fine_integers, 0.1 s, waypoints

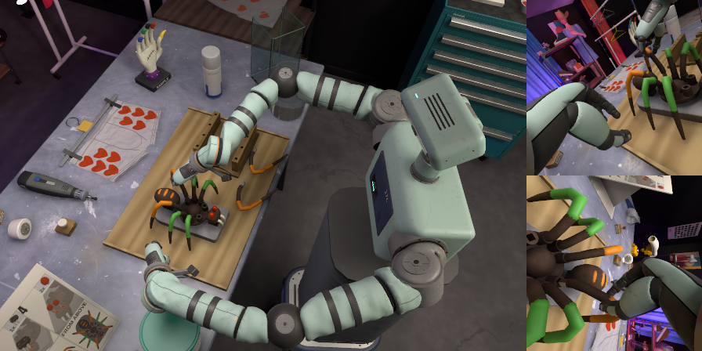R 625 -111 1127, 30 -39 -87, 80 60 0, 2, tips 13 29 105, 13 51 105, 6 37 54. L 637 124 1124, -5 -40 -92, -63 73 -28, 12, tips 13 -22 104, 13 -57 106, 6 -37 62. Base. Camera 401 546 2173, -2 -55 -83, -100 -3 5
62475,-11131,112689,11886,23866,-3073,205,1290,2943,10463,1300,5102,10526,579,3713,5436,63722,12353,112434,9547,-27488,5424,1204,1255,-2233,10431,1310,-5702,10571,559,-3692,6197,0,0,0

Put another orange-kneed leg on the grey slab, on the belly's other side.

62398,-11065,112231,11882,23867,-3069,0,1290,3669,10265,1398,4411,10327,569,3707,5495,63719,12427,112429,9548,-27477,5428,1287,1266,-2219,10433,1305,-5731,10477,555,-3701,6173,-3,-12,1
